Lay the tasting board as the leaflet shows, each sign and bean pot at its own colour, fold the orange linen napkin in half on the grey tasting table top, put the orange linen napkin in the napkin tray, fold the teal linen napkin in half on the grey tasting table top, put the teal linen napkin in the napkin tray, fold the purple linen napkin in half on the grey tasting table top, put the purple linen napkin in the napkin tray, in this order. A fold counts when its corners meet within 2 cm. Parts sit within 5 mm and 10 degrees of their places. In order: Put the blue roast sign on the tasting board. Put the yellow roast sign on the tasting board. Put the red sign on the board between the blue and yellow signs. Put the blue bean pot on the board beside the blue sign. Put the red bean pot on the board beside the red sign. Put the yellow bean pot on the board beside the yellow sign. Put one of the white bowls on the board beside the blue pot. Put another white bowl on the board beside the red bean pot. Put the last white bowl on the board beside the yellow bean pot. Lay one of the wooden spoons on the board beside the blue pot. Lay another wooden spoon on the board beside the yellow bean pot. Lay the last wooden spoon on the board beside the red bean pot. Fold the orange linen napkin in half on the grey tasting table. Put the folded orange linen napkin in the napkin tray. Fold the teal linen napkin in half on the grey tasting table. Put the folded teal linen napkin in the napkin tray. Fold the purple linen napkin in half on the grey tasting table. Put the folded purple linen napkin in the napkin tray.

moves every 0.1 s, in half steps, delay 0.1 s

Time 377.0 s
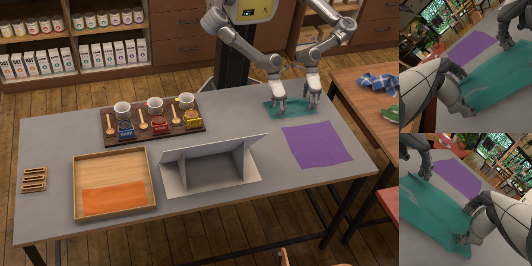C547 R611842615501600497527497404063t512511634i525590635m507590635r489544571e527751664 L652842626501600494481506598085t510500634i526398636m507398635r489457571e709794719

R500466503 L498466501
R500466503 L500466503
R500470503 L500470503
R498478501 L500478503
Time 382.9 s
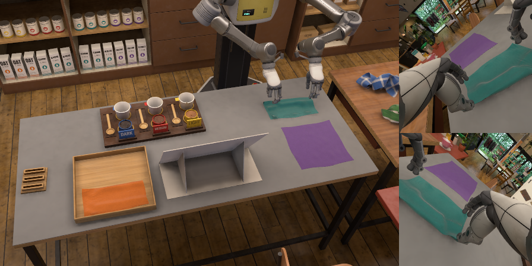C547 R604832622501600498529498404054t513516634i525586635m507586635r489544572e518741667 L653832632500600498485502599054t513484633i525414635m507414635r489457571e714787721

Ri501493502m500492502
Rt500498500i501493501m500491501
Ri500490500m500490500
Ri499489499m500489499
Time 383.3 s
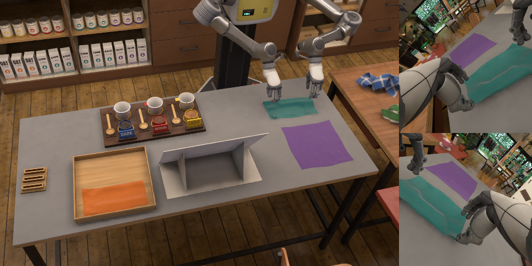C547 R604832622501600498529498404046t513514634i526577637m507576637r489544572e518741667 L653832632500600498485502599054t513484633i525414635m507414635r489457571e714787721

Ri499490499m499492499
hold
hold
hold
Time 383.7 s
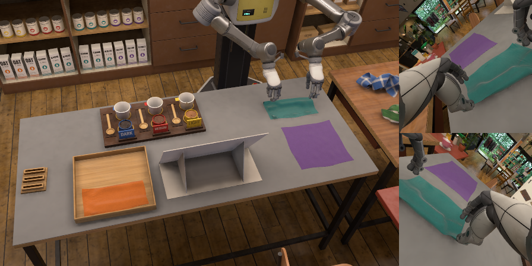C547 R604832622501600498529498404036t513514634i525565636m506566636r489544572e518741667 L653832632500600498485502599054t513484633i525414635m507414635r489457571e714787721

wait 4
R498500501
hold
hold
hold
Lt500502500i501509501m500509501
Li501507501m500508502
